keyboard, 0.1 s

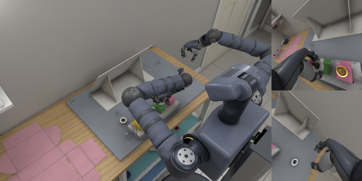R 320 872 1064, 0 100 0, -74 0 67, 40, tips 14 19 124, 24 74 125, 6 74 125, -10 40 66, -21 39 59. L 150 993 826, 1 100 0, 99 -1 -13, 37, tips 16 -20 124, 24 -71 126, 7 -72 125, -10 -41 66, -21 -39 60. Base. Camera 1985, 0 74 67, 100 -1 0

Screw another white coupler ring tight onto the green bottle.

R> x1 L> e12 x18 thumb 1 -10 -4 index 0 5 -2 middle 0 5 -2 ring 0 0 -1
